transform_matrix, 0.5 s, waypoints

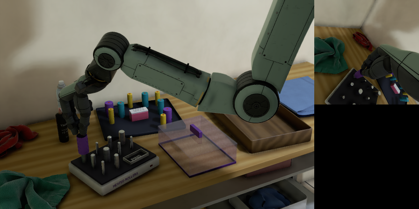R 490 367 142, 0 0 -100, 95 30 0, 0, tips 20 47 149, 31 64 151, 8 64 150, -13 48 79. Base. Camera -453 753 691, 75 -50 -44, -57 -82 -3
matrix: -0.300 0.954 -0.003 0.490 0.954 0.300 -0.003 0.367 -0.002 -0.004 -1.000 0.142; gripper: 0.000; thumb: 0.020 0.047 0.149; index: 0.031 0.064 0.151; middle: 0.008 0.064 0.150; ring: -0.013 0.048 0.079
base: 0.000 0.000 0.000

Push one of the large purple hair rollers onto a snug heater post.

matrix: -0.300 0.954 -0.003 0.489 0.954 0.300 -0.003 0.366 -0.002 -0.004 -1.000 0.130; thumb: 0.021 0.067 0.142; index: 0.028 0.053 0.146; middle: 0.007 0.053 0.146; ring: -0.013 0.048 0.075
